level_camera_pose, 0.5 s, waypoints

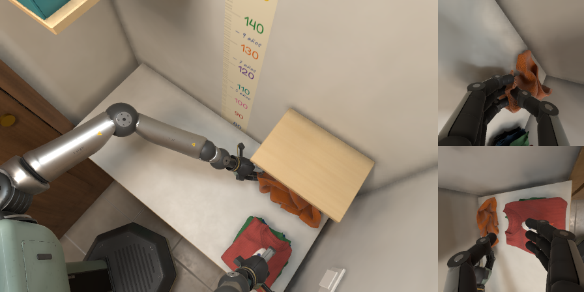R 155 942 -26, 49 84 25, -49 50 -72, 50, tips 0 -35 145, 23 33 147, 0 33 147, -23 33 147. L 173 1112 302, 70 72 -3, 71 -70 -10, 3, tips 0 8 142, 23 -4 144, 0 -13 147, -23 -6 145. Base. Camera 1176, 1 94 35, 100 -1 0
R539735243549584525451550428050t500500500i500500500m500500500r500500500 L543778325570572497571430490003t500500500i500500500m500500500r500500500 B500500500

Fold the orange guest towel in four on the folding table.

R539735243549584525451550428051t500499500 L531763330571571501571430495000t500491496i500501499m500511496r500503499
